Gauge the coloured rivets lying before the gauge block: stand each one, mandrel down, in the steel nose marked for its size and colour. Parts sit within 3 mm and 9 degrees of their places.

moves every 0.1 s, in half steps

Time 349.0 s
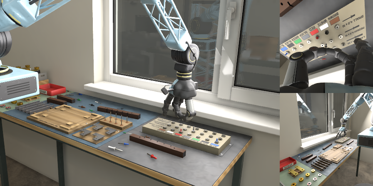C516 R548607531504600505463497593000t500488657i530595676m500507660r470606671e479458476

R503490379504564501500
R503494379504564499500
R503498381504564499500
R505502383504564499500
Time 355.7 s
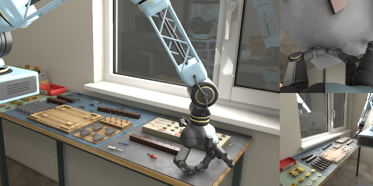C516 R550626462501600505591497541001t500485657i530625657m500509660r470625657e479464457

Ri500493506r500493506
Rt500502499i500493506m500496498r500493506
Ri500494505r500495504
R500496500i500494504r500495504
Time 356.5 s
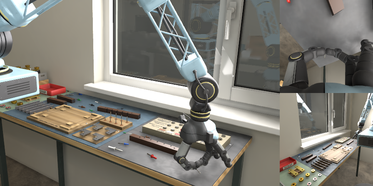C516 R550622462501600505591497541000t500486657i530609669m500507658r470612667e478462457

Ri500496502r500496502
Rr500499501
R500498500t500501500r500498501
Rr500499500
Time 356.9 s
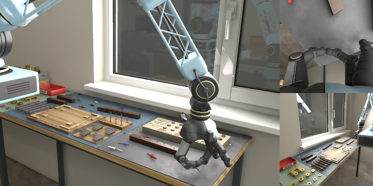C516 R550621462501600505591497541000t500487657i530607670m500507659r470610669e478461457

Rr500501499
R500500502500502500500t500501500m500498500r500499500
R499494504501510496500
R499488508502522490500m500498499
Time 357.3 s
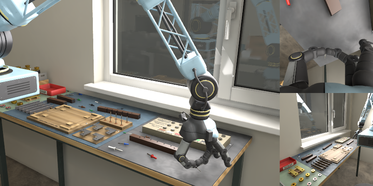C516 R550621463503600505593495537000t500487657i530607670m500506659r470607670e477461457

R501482516503534484500t500502500m500498499
R503480529505542481500t500502499i500499501m500497498r500499501
R506476544510548477500t500503499i500497502m500496498r500497502
R507476554512554476500i500494504r500494504
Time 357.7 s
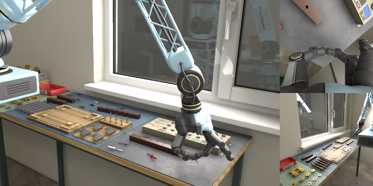C516 R551616469519598507598481506000t500487657i530605671m500507659r470605671e474454462

R508476558515556474500t500504498i500493504m500495497r500493504
R511478565517556475500i500493503m500494496r500494503
R510478567521554475500i500495502m500493496r500496502
R512480571523554474500t500504498i500496502r500496502
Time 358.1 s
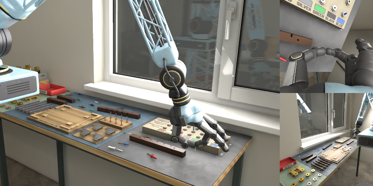C516 R554612482538592508588467465000t500487657i530597675m500507659r470598675e471448470

R512482571525552474500r500496502
R513484573525550474500i500498501
R514484572529550473500e505508497
R513486573531548473500e510518488
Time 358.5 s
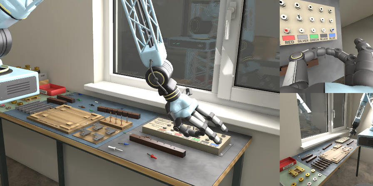C516 R557608497557582507562463431000t500487657i530595676m500507660r470595676e470447472

R511488573533546473500e519528475
R514490572536546472500e526540470
R512494569538544470500e534552468
R513498565538540470500e540566471
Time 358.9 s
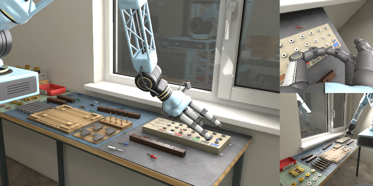C516 R560606511573568504529475408000t500487657i530595676m500507660r470595676e475454468

R511502555537536474500
R509506542532530477500
R505508527526524482500
R501510516519516485500
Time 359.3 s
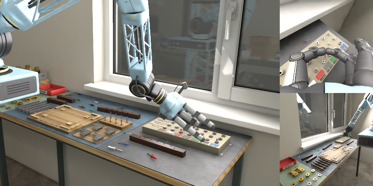C516 R561607518582557501507492401000t500487657i530595676m500507660r470595676e482466464

R501508506510508492500
hold
hold
hold
hold
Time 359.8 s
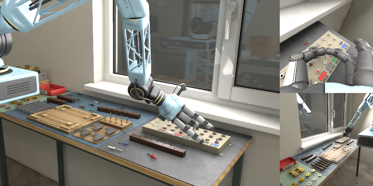C516 R561607519584555501505495400000t500487657i530595676m500507660r470595676e484470464

R484502497501500494500
R472506497502500488500
R478510496
R494510499
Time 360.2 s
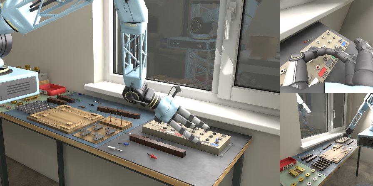C516 R558608518586551501504495400000t500487657i530595676m500507660r470595676e485473462

R502510500498500498500
R502508500
R502508500
R502506498
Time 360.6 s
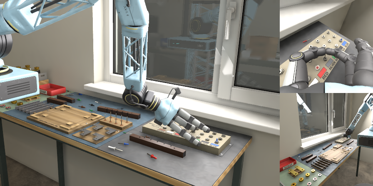C516 R558610518587550501504495400000t500487657i530595676m500507660r470595676e486475463

R498506500
R494504499
R490502500
R486502500
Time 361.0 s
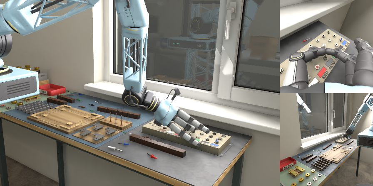C516 R558611518587549501504495400000t500487657i530595676m500506660r470595676e486475463

R484502499
R482502497
R482504497
R484504497
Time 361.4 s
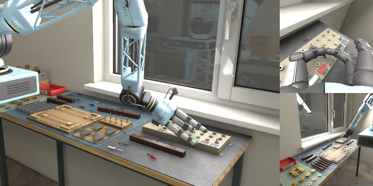C516 R555610518587549501504495400000t500487658i530595676m500507660r470595676e486475462

R490504498
Ri500499500m500494496r500499500
R498500500
hold
